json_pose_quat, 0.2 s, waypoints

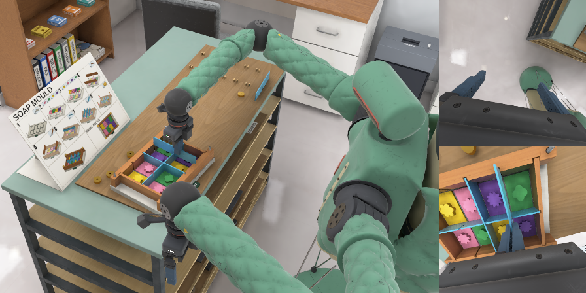R 685 -6 90, 1 0 -100, -22 -97 0, 2. L 467 509 263, 0 0 -100, 0 -100 0, 110. Base. Camera 202 1159 1289, 20 -70 -68, -95 -32 5
{"right": {"position": [0.685, -0.006, 0.090], "rotation": [0.000, -0.994, 0.113, -0.005], "gripper": 0.002}, "left": {"position": [0.467, 0.509, 0.263], "rotation": [0.001, 1.000, 0.000, -0.001], "gripper": 0.110}, "base": [0.000, 0.000, 0.000]}

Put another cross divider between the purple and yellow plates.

{"right": {"position": [0.686, -0.006, 0.085], "gripper": 0.000}, "left": {"rotation": [0.000, 1.000, 0.000, -0.001]}}
